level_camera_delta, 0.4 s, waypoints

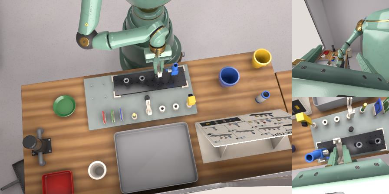R 65 1220 506, 7 91 -40, -99 0 -16, 15. L 315 845 693, -95 7 -30, -25 42 87, 110. Base. Camera 1367, 1 96 30, 100 -1 0

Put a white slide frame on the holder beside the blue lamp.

R500512501499501500485 L500500500 B500500500
